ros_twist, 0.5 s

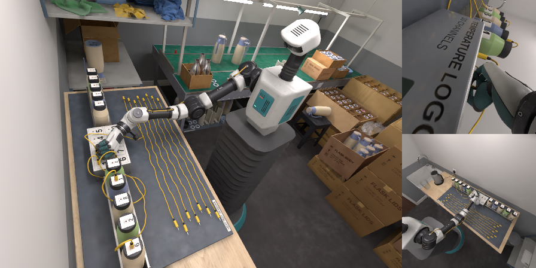R 779 -237 112, 91 -18 -38, 22 97 8, 0, tips 13 37 106, 18 56 109, 7 45 63, -10 43 56, -22 41 51. Base. Camera 863 404 870, -54 -49 -68, -79 57 21

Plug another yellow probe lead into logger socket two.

twist: {linear: {x: 0.002, y: 0.000, z: 0.018}, angular: {x: 0.00, y: 0.00, z: 0.00}}
gripper: {position: 0.000}
thumb: {thumb_x: 0.003, thumb_y: 0.001, thumb_z: -0.002}
index: {index_x: 0.000, index_y: 0.000, index_z: 0.000}
middle: {middle_x: 0.000, middle_y: 0.000, middle_z: 0.000}
ring: {ring_x: 0.000, ring_y: 0.000, ring_z: 0.000}
little: {little_x: 0.000, little_y: 0.000, little_z: 0.000}
cmd_vel: {linear: {x: 0.000, y: 0.000}, angular: {z: 0.000}}
